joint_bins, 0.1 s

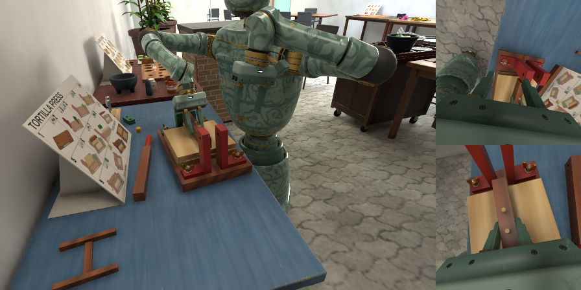R joints 117 13 -106 103 -108 48 12, 499 108 94, 19 55 -81, 94 -33 0, 30. L joints 122 69 -82 122 143 -121 -13, 458 298 212, 18 -6 -98, 93 -32 20, 60. Torso joints 202. Base. Camera 952 734 483, -57 -65 -51, -74 67 -3

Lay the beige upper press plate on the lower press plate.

128 128 128 128 128 128 127 46 128 128 128 128 128 128 128 139 128 128 128 128
